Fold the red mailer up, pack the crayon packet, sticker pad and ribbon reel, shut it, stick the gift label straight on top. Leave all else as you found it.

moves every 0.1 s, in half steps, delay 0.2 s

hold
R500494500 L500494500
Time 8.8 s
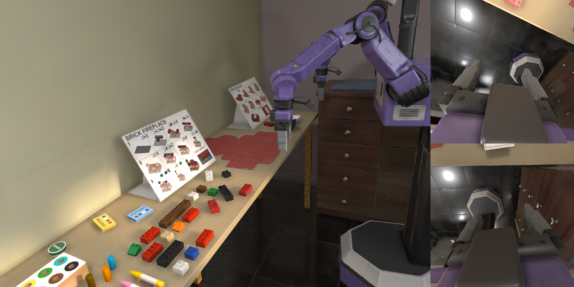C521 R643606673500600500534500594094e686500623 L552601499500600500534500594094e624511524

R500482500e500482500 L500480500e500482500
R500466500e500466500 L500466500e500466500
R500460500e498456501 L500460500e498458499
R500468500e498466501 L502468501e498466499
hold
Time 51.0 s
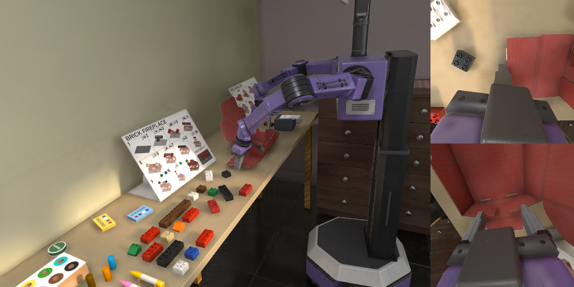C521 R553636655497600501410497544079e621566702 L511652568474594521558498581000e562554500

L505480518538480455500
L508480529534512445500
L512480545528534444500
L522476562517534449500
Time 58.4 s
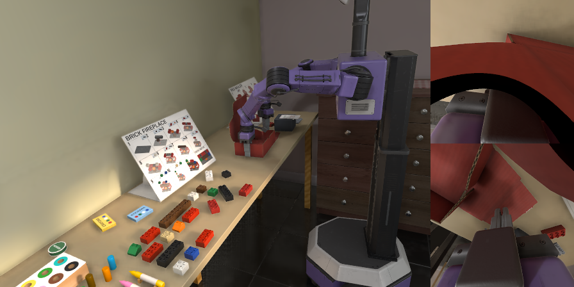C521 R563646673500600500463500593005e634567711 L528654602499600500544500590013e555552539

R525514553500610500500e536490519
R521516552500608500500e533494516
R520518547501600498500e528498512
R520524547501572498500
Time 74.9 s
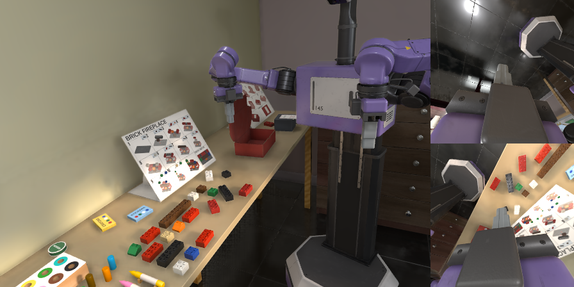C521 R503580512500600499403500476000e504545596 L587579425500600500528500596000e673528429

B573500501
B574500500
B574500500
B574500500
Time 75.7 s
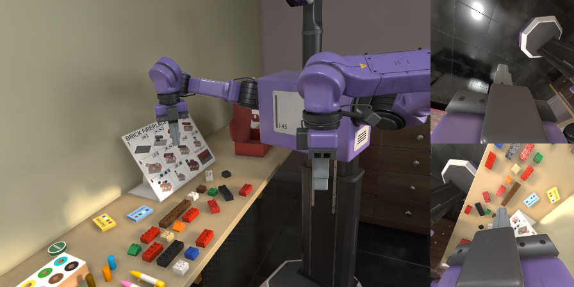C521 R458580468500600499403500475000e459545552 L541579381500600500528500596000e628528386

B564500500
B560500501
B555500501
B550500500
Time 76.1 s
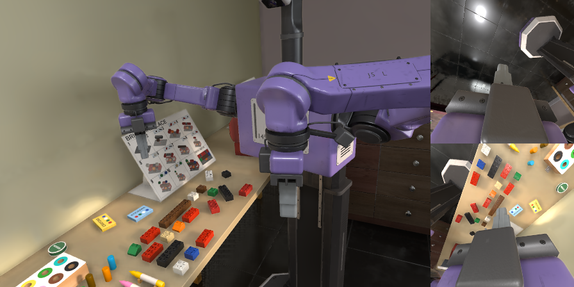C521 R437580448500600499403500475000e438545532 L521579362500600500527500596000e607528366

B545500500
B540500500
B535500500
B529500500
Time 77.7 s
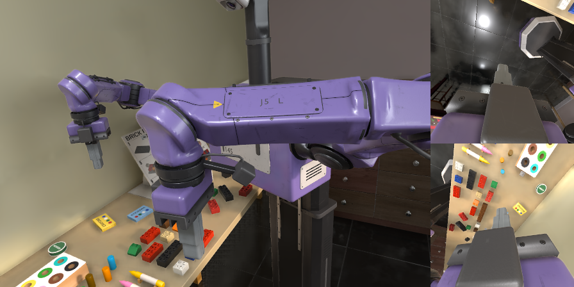C521 R409580442500600500400500490000e418545521 L479580345500600500541500591000e565528335

L499500502 B500500424
B500500421
B500500420
B500500422
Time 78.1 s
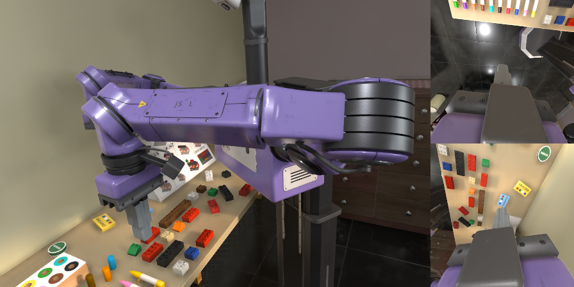C521 R408580471500600500401500512000e433545545 L456580360500600500560500580000e538528332

B500500425
B500500430
B500500436
R501500498 B500500445
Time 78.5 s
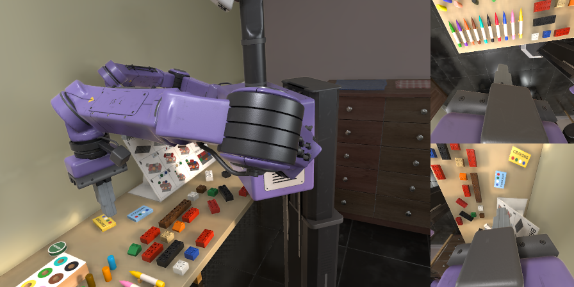C521 R414580500500600500406500535000e456545566 L435580381500600500577500564000e509528335

B500500454
B500500464
L501500496 B500500475
R499500496 B500500487
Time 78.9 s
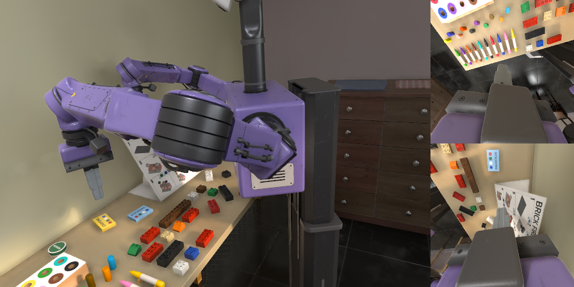C521 R422580518499600500413500549000e475545578 L424580398500600500586500551000e488528341

L501500496
L501500496
hold
hold
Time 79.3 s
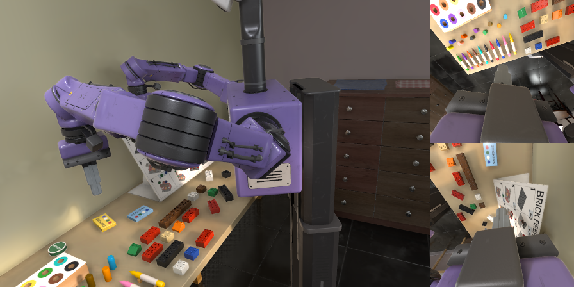C521 R424580522499600500415500552000e481545581 L422580402500600500588500548000e482528344

hold
R477530479499530502500
R453558453500560506510
R431584435500584506500e440508456
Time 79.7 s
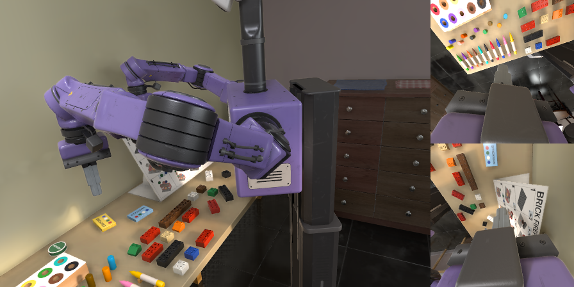C521 R424580522499600500415500552000e481545581 L422580402500600500588500548000e483528343

R423592426500594508520e434514448
R421596426499598510500
R423596426499598510511
R423594426499598512500
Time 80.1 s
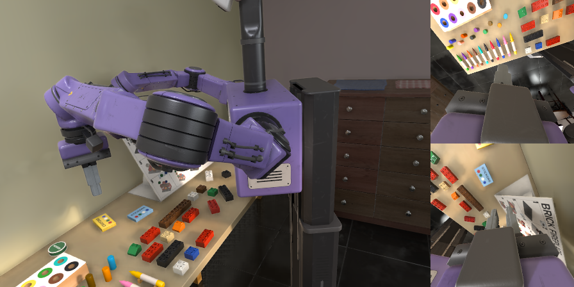C521 R414592512497600501445497584020e473546575 L422580401500600500587500548000e483528343

R423594426499598512510e434516417
R421596426499598512500e436520409
R421596426499598512510e438528402
R421596426499598510500e443528391
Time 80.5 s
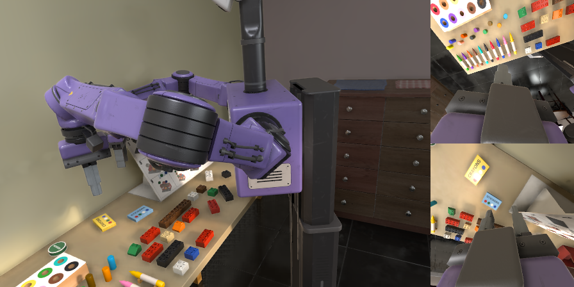C521 R401607500493600504497496600041e462547563 L422580401500600500588500548000e483528343

R425594427499598510510e450536384
R433584435499594512500e460536391
R446576447499586510509
R459578461498560508500
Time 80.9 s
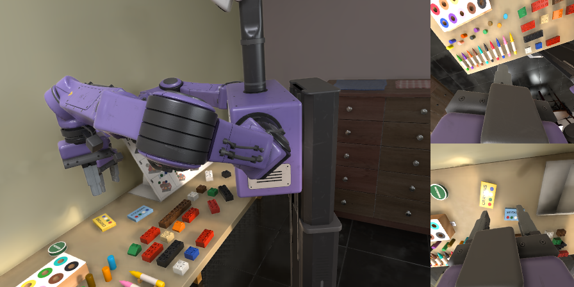C521 R389623489492599508549497587061e452552546 L422580401500600500588500548000e483528343

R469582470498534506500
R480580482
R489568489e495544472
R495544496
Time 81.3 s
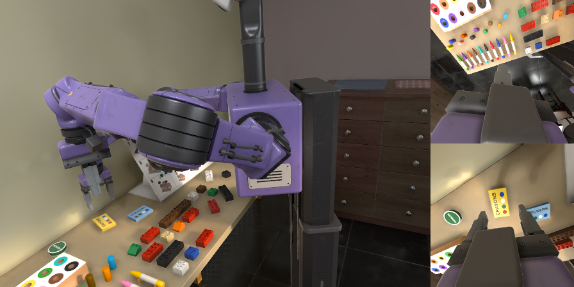C521 R382636482492599511574499567070e447558532 L422580401500600500588500548000e483528343

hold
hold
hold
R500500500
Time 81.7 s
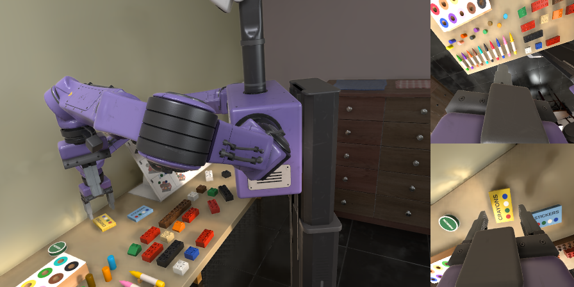C521 R381643481491599511575500566070e447563528 L422580401500600500588500548000e483529344

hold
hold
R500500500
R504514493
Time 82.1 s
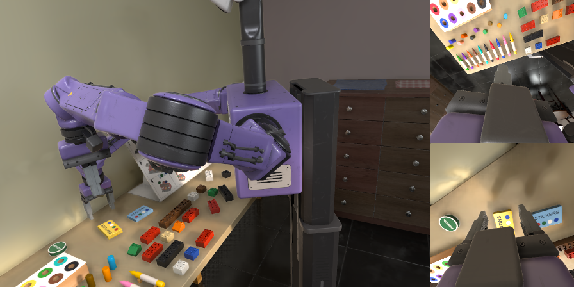C521 R381643481491599511575500566070e447563528 L422580401500600500588500548000e483529344

R513538483
R516556480
R513560483500498500500
R507548491
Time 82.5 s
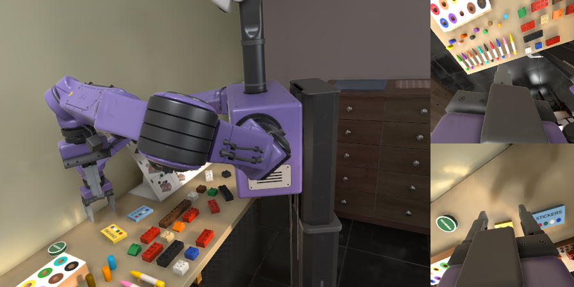C521 R382646480491599511575500566070e447564527 L422580401500600500588500548000e483529344

hold
hold
R500504500
R500502500500500500497
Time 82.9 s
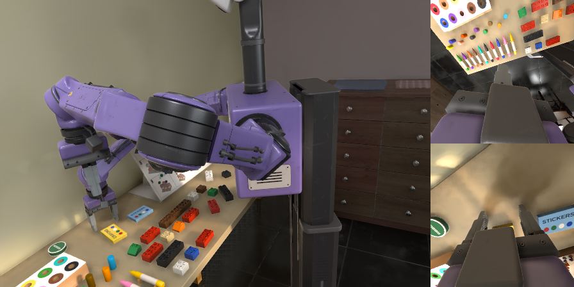C521 R383653479491599511574500567070e447568525 L422580401500600500588500548000e483529344

hold
R500500500500500500497
hold
R502498501500500500497
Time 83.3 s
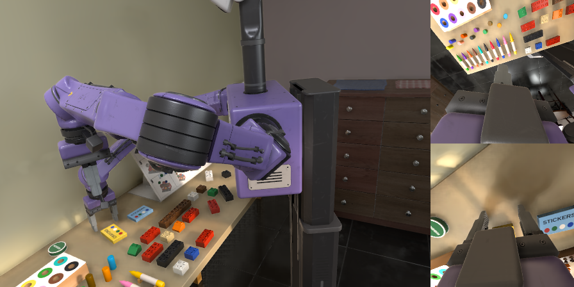C521 R383653479491599511574500567064e447568525 L422580401500600500588500548000e483529344

hold
R500500500500500500497
R500500500
R500500500500500500497
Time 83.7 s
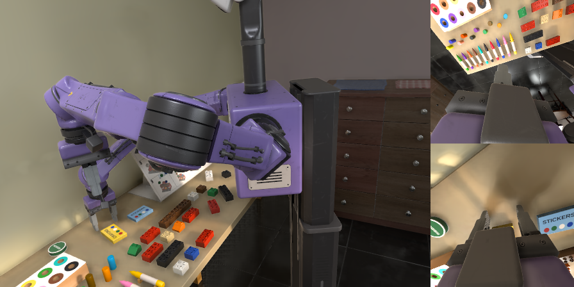C521 R383653479491599511574500567058e447568525 L422580401500600500588500548000e483529344

hold
R500500500500500500497
hold
R500500500500500500497
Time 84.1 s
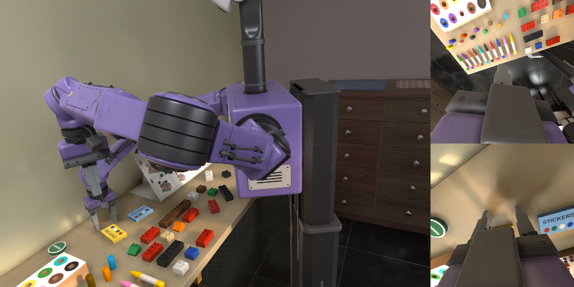C521 R383653478491599511574500567052e447568525 L422580401500600500588500548000e483529344

hold
R500500500500500500497
hold
hold
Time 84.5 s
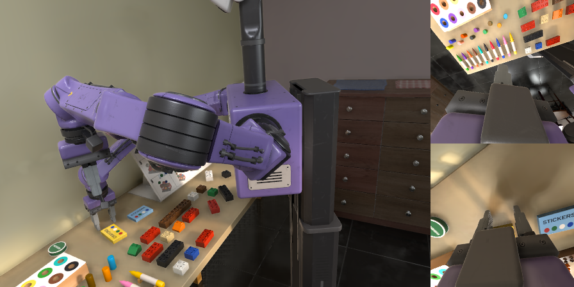C521 R383653478491599511574500567046e447568525 L422580401500600500588500548000e483529344

hold
R509472490e500488508
R519450476499498502524e499470512
R538448455499494502500e498468508
R553470438500492500500
R559498429500490500500
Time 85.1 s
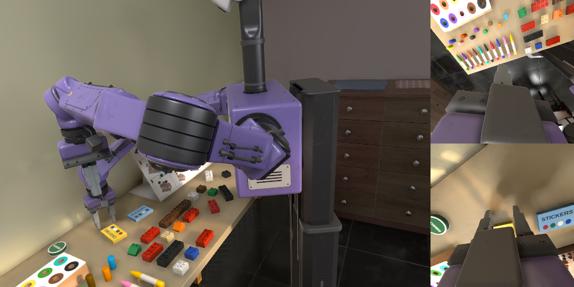C521 R384650477491599510574500567053e447567526 L422580401500600500588500548000e483528343

R557518431500490500500
R543534450
R525542472
R511534489
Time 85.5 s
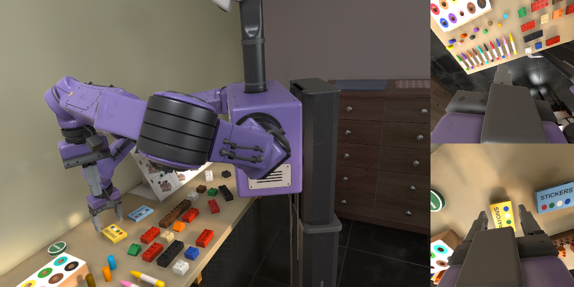C521 R393648467489599510571500571070e447564523 L422580401500600500588500548000e483528343

hold
hold
R500502500500500500497
hold
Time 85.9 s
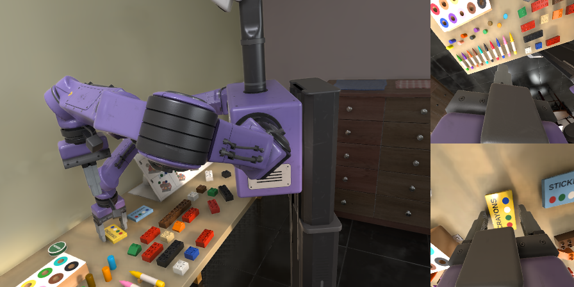C521 R396653463489599510570500572070e447566521 L422580401500600500588500548000e483528343

R500500500500500500497
hold
R500500500500500500497
hold
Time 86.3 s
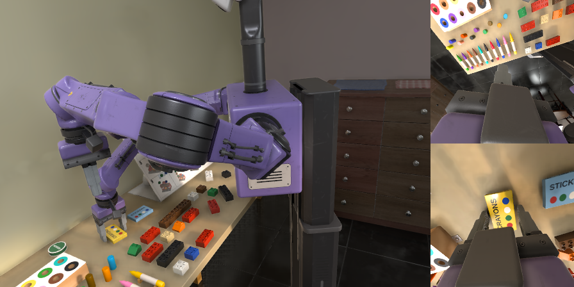C521 R396653463489599510570500572064e447566521 L422580401500600500588500548000e483528343

R500498500500500500497
hold
R500498500500500500497
hold
